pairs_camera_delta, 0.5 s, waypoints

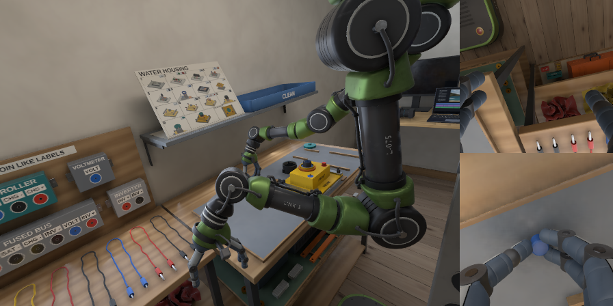R 126 131 1186, 20 91 37, 88 -34 35, 8, tips 0 -12 145, 12 12 146, -12 14 147. L -25 298 548, 15 93 34, -91 26 -31, 109, tips 0 64 146, 12 -63 147, -12 -63 147. Base. Camera 586, -16 -92 -35

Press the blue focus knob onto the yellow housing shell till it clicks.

R: position x=+57 y=-50 z=-76 rotation rx=-0.1 ry=-0.3 rz=-0.8 grip=-8 thumb thumb_x=+0 thumb_y=+20 thumb_z=-10 index index_x=+0 index_y=-15 index_z=-7 middle middle_x=+0 middle_y=-19 middle_z=-8 | L: position x=+0 y=+0 z=+0 rotation rx=+0.0 ry=+0.0 rz=+0.0 grip=+1 thumb thumb_x=+0 thumb_y=+0 thumb_z=+0 index index_x=+0 index_y=+0 index_z=+1 middle middle_x=+0 middle_y=+0 middle_z=+0 | base forward=+0 left=+0 turn_left=+0.0
